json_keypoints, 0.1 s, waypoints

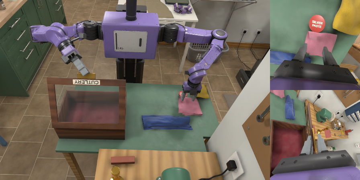R 510 -192 363, 57 61 -55, 68 2 73, 20. L 392 356 72, 0 1 -100, -1 100 1, 53. Base. Camera 1131 8 931, -68 2 -73, -1 100 4
{"right": {"points": [442.0, -265.1, 428.6, 496.7, -192.1, 348.0, 524.2, -191.5, 377.4]}, "left": {"points": [391.3, 355.4, 192.2, 391.3, 392.8, 72.4, 391.8, 319.3, 72.0]}, "base": [0.0, 0.0, 0.000]}

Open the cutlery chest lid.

{"right": {"points": [461.4, -250.3, 447.0, 518.0, -187.3, 359.6, 546.7, -187.0, 387.6]}, "left": {"points": [391.2, 356.0, 191.7, 391.0, 393.1, 71.9, 391.5, 319.6, 71.6]}}
